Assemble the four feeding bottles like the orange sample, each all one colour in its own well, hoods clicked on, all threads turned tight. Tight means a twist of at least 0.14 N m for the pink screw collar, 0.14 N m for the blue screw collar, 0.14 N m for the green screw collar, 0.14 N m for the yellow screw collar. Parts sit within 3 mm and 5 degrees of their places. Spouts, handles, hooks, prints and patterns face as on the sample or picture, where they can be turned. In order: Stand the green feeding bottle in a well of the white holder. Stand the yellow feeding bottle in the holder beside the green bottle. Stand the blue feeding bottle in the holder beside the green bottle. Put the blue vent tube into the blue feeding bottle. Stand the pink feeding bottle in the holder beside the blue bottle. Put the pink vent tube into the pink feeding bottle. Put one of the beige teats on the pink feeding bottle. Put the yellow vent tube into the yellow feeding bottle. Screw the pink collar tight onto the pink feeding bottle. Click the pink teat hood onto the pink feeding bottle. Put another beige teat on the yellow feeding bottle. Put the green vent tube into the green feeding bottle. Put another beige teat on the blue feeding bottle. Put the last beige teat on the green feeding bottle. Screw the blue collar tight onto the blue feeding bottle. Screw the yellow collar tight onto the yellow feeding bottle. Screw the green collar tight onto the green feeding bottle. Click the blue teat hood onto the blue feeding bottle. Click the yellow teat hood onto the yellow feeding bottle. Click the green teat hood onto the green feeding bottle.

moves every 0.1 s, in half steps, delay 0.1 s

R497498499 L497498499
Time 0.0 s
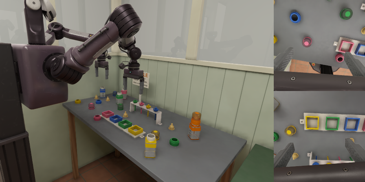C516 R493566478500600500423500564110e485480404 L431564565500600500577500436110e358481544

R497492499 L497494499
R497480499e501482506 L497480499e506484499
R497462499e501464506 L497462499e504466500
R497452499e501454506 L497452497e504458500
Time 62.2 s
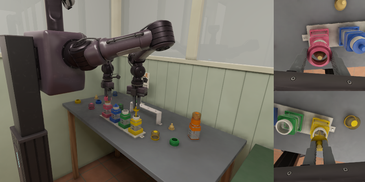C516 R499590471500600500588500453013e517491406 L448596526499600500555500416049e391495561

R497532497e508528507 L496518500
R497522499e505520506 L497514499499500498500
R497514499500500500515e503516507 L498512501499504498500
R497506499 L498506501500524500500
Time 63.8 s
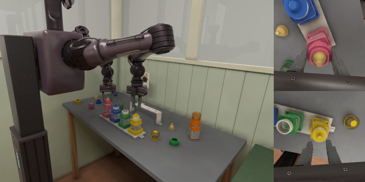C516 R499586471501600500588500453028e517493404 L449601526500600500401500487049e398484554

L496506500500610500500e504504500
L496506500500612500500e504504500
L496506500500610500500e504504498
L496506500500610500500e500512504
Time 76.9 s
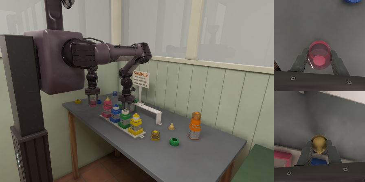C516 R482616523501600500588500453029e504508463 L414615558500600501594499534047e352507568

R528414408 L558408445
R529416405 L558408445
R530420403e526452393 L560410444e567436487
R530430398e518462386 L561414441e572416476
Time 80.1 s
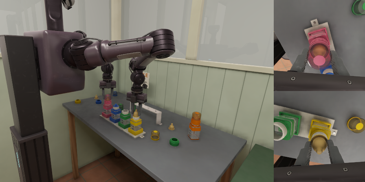C516 R499598471500600500588500453042e518497407 L449594526500600501594500534047e392492560

R498498501 L498528501
R501488502 L496530502
R502472504
R499450503
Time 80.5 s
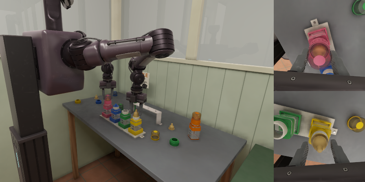C516 R499597471500600500588500453048e518497407 L449594526500600500594500534047e392492560

R499434503
R501444502e492474488
R501464502
R499482503
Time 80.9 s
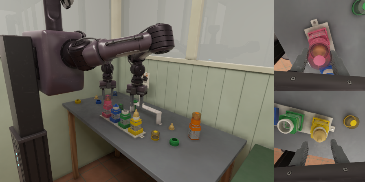C516 R499585471500600500588500453048e517493404 L449594526500600501594500534047e392492560

hold
hold
hold
R500498500
L496526500500500500516
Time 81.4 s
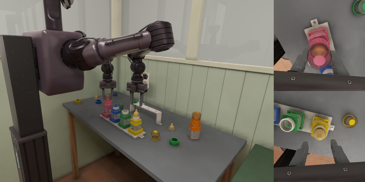C516 R499583471500600500588500453048e517492404 L449594526500600501594500534047e392492560

L496516500
L496506500
L496502500
R496498502 L497500499
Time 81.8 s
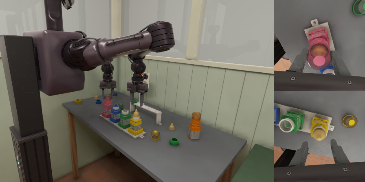C516 R500583471500600500588500453048e517492404 L449595526499600500594500534058e392492560

R494500511 L497494497
R495504527502500499482 L495492498
R496508553 L496484502
R496514579 L499472503
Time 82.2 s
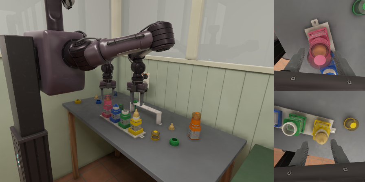C516 R499584476500600500588500452048e517491407 L448594526500600501594500534063e392492560

R497518603 L496456506
R495518614 L492446510500498500487
R494516617 L482458528500494500500
R494518617e467508621 L472476550500488500500
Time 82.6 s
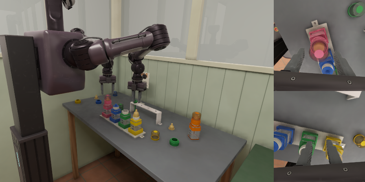C516 R499588499500600500588500453030e517491429 L448584528500600501593500535063e388487560

R495518619 L462490575500482500500
R496518621 L454498596500478500500e431502516
R495518619 L449500605500476500500e429504513
R497518614 L450500607500476500500e432506509
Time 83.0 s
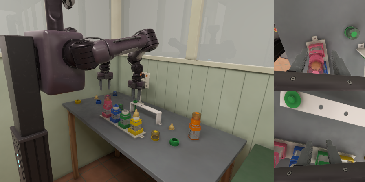C516 R498592526499600500588500453030e508494454 L439582547500600500587500549050e374486563

R500516601 L449500605500476500500
R502514585 L449498605500476500500
R501508559 L452498606503476501500
R502504532 L452500606503476501500
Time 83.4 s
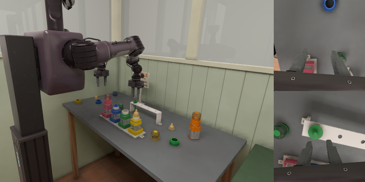C516 R498596547500600500588500453030e492501474 L428582571500600499577500564050e359489565

R502502510 L451510604500474500500
L452524601500476500500
R502498495 L453546599503478501500
L456562597503478501500
